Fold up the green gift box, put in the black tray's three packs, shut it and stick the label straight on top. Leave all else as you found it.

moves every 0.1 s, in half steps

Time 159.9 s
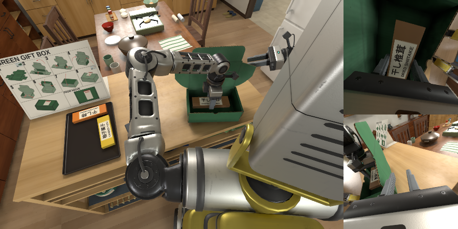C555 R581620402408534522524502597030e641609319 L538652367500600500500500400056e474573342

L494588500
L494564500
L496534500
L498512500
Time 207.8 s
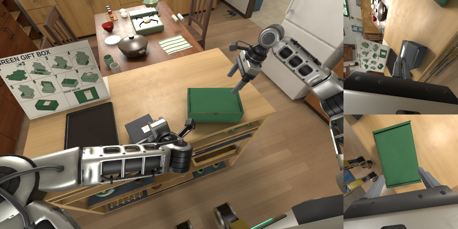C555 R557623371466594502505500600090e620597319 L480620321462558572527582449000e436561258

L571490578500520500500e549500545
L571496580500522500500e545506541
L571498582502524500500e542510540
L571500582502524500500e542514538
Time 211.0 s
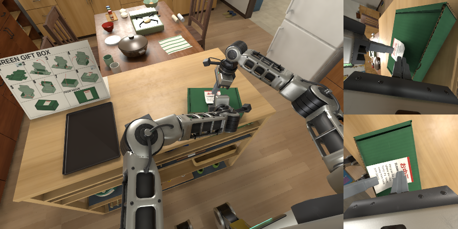C555 R542641376479598501504500600000e603600324 L541640360504557582498582443000e479581286

R500518500 L500516496
R500530500 L500506498
R500524500
hold
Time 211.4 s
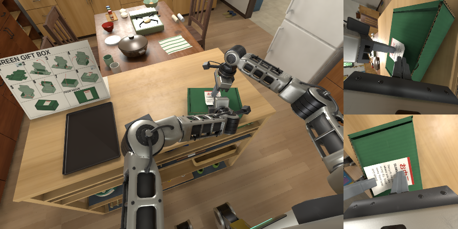C555 R542645376479598501504500600000e603602324 L541641359504557582497582443000e479582286

hold
L500496502500500500514
L500490504500500500513
L500488498
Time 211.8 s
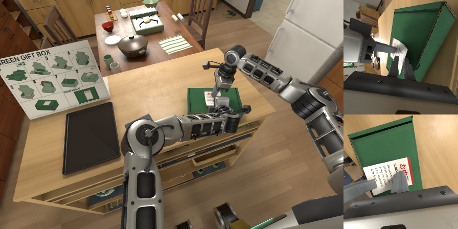C555 R542645376479598501504500600000e603602324 L541640360504557582497582443013e479582286

L499490488
L499490478
L498488472
L498486470
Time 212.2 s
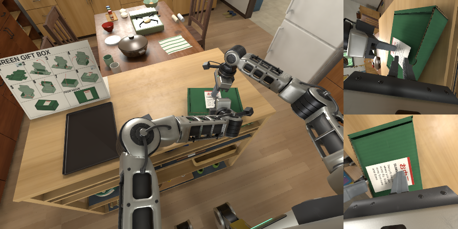C555 R542645376479598501504500600000e603602324 L541638354504557582497582443013e477579285

R500504500 L490482471496500500527
R500496498 L462466472484500501500e461456484
R500490492500500496500 L431448478474500502500
R499490476499500486500 L411446493468500502500
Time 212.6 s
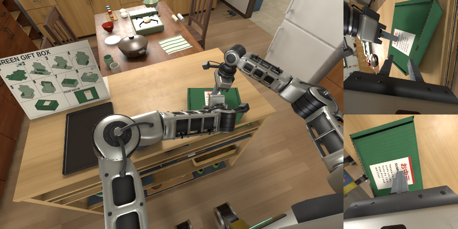C555 R542644374481598501504500600000e603601324 L531629349503567574497574433040e469571282

R498498464499500476500 L401458512466500500500
R498510474499500482500 L397466528466500500500
R497514490 L402470532468500502500
R500504498 L417476527474500502500
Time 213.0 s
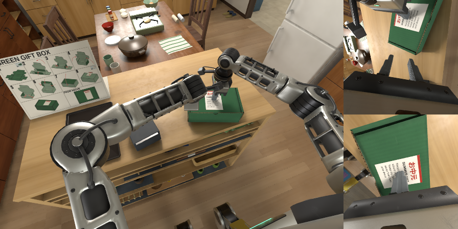C555 R542645370491600501504500600000e602601324 L510622354503583556496556417040e456567276

R500492498500500500535 L439482520480500501500
R500490500 L467490510
hold
L500502500500500500500
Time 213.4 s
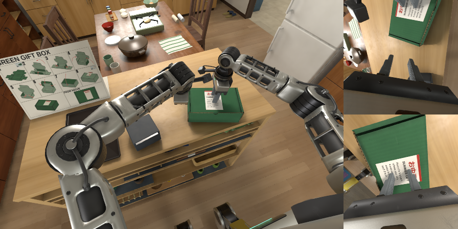C555 R542644370492600501504500600035e601600324 L504620356503586550496550414040e454568275

R500500500500500500531
hold
hold
L500500500
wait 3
R500508500
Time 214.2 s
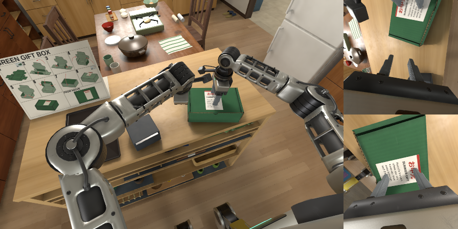C555 R542644370492600501505500600066e601600324 L504620356503587550496550414040e454568275

R500516500
R500514500
hold
R500508500498500500500
hold
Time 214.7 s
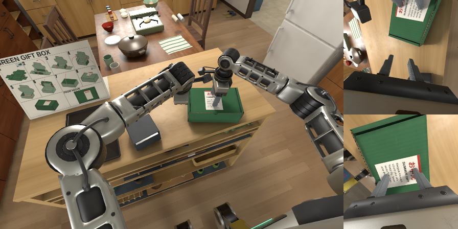C555 R542645370491600501505499600066e602601324 L504620356503586550496550414040e454568275

hold
hold
hold
L500502504
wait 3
